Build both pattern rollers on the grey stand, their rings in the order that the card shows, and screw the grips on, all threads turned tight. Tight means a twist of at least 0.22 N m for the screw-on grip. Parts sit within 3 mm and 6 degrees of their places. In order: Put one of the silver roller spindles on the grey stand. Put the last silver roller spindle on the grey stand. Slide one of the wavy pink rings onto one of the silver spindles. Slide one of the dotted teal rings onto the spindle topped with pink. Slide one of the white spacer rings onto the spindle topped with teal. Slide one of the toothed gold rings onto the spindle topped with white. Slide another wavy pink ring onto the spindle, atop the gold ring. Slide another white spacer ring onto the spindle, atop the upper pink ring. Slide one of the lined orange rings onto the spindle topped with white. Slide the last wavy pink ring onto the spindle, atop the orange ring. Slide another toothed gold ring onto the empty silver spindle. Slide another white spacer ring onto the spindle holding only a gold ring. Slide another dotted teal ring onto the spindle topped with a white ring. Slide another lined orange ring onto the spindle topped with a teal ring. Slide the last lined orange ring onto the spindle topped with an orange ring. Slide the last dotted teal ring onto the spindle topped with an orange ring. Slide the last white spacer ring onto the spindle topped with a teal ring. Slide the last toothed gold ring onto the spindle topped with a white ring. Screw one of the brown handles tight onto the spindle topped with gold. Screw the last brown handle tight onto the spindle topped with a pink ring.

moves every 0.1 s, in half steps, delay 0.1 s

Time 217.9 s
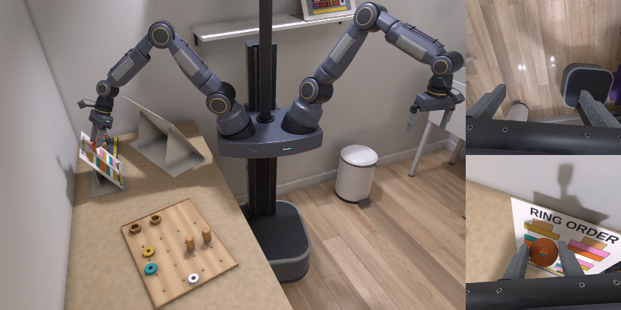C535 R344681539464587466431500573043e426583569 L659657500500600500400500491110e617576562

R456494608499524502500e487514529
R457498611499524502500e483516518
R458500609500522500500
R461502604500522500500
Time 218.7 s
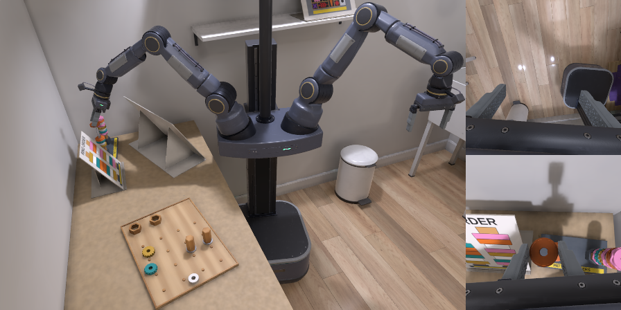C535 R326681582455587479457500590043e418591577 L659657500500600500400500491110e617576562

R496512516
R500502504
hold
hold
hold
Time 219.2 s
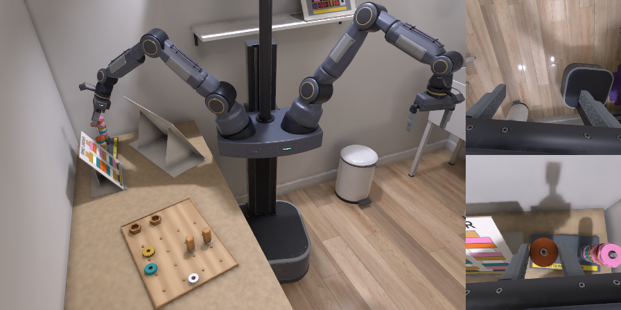C535 R325684586454587481462500593043e416593578 L659657500500600500400500491110e617576562

hold
R501498498
hold
R501500498
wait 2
R501508503
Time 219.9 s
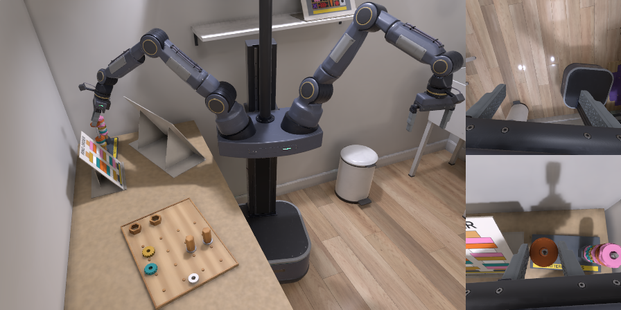C535 R325684586454587481462500593043e416593578 L659657500500600500400500491110e617576562

R503520504
R504532502
R502540501
R502550501
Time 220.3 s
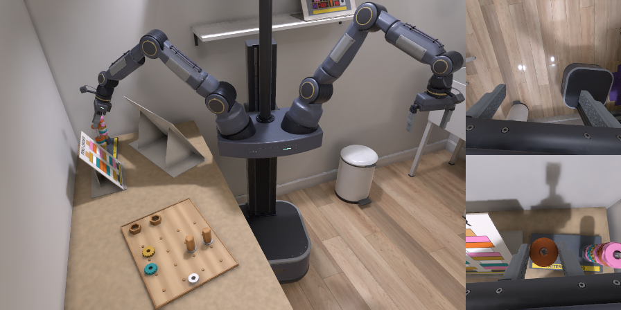C535 R325688586454587481462500593043e415594579 L659657500500600500400500491110e617576562

R502558501
R502548501
R502532501500500500513
R500514500
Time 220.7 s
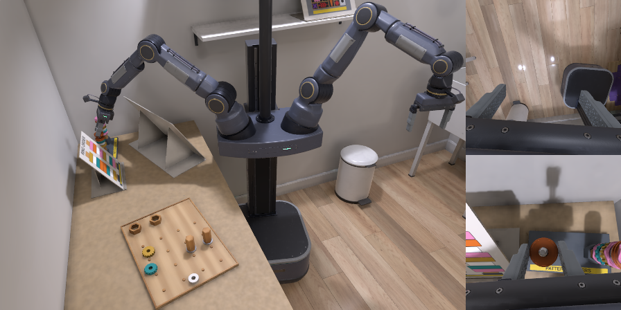C535 R325699586454587481462500592043e411599581 L659657500500600500400500491110e617576562

R502506501
hold
hold
R500498500
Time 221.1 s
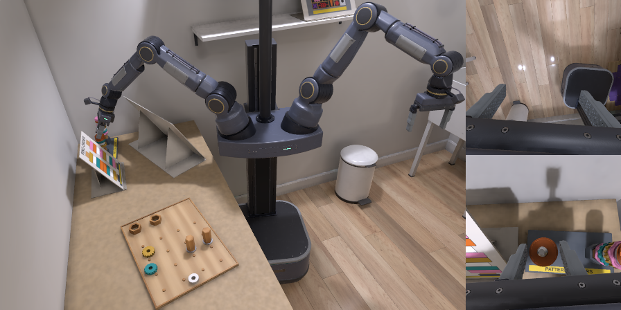C535 R325701586454587481462500593055e411601581 L659657500500600500400500491110e617576562

hold
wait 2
R502486501
R502468501
R503440495
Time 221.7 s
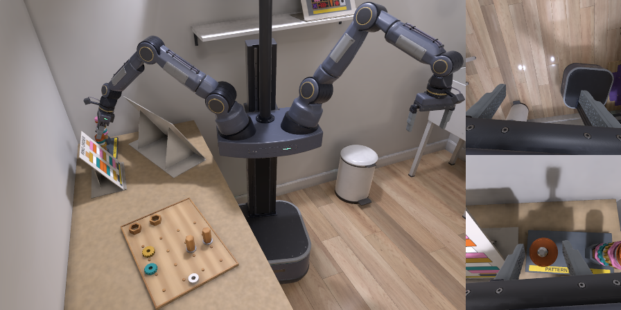C535 R325700586454587481462500593056e411600581 L659657500500600500400500491110e617576562

R505420487
R513418459500494500500
R520430429500488500500
R526450405500482500500e536462471
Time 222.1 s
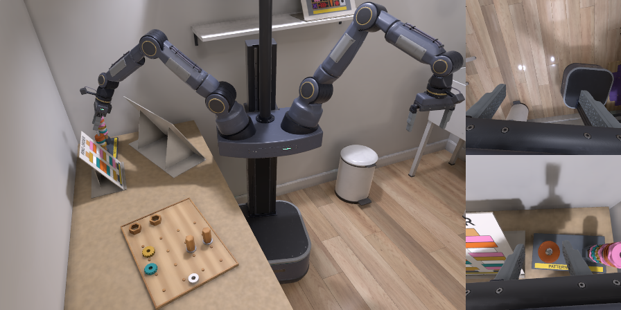C535 R326686582454587480461500592056e416592576 L659657500500600500400500491110e617576562

R530468393500480500500
R532480390500480500500
R532484390500480500500
R533486391500480500500
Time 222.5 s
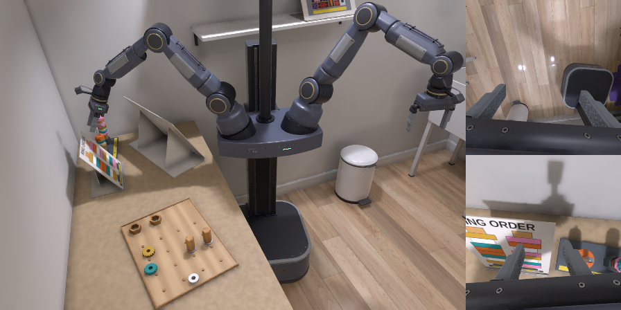C535 R332678561457587475449500586056e423585570 L659657500500600500400500491110e617576562

R536486390498480499500
R538488391498480499500
R538490391500480500500
R540492392500480500500
